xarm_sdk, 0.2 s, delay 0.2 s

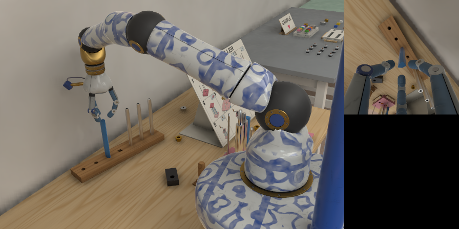R 652 -166 192, 0 1 -100, 10 -100 -1, 33, tips 0 -25 147, 21 12 147, -21 12 147. Base. Camera -45 716 785, 39 -78 -48, -90 -42 -5
arm.set_servo_cartesian([651.9, -165.7, 191.9, -179.3, -0.3, 5.6])
arm.set_gripper_position(198)
arm.move_thumb(0.0, -24.7, 146.5)
arm.move_index(21.2, 12.3, 146.5)
arm.move_middle(-21.2, 12.2, 146.6)
base.move(0.0, 0.0, 0.0)

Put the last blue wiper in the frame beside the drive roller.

arm.set_servo_cartesian([652.7, -166.7, 181.0, -179.3, -0.3, 6.1])
arm.set_gripper_position(199)
arm.move_index(21.7, 12.0, 146.5)
arm.move_middle(-21.7, 11.9, 146.5)
base.move(-0.1, 0.2, 0.0)
